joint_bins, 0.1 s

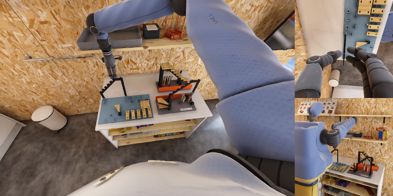R joints 106 3 -112 82 -70 17 -9, 817 147 306, 4 1 -100, -100 2 -4, 14, tips 0 -19 176, 15 18 178, -15 17 178. Torso joints 792. Head -9 52. Camera 133 -13 841, 61 -9 -79, -15 -99 0

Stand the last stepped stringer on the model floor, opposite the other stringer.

127 128 128 128 128 128 128 26 128 128 128 128 128 128 128 128 128 128 128 128
